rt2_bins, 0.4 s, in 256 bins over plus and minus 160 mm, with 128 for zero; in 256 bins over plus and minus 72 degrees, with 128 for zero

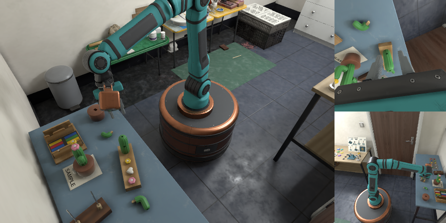R 720 -30 157, 9 36 -93, -87 47 10, 37. Base. Camera 1120 507 836, -56 -40 -72, -58 81 0

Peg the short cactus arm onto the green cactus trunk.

0 155 86 74 136 117 163 168 128 128 128
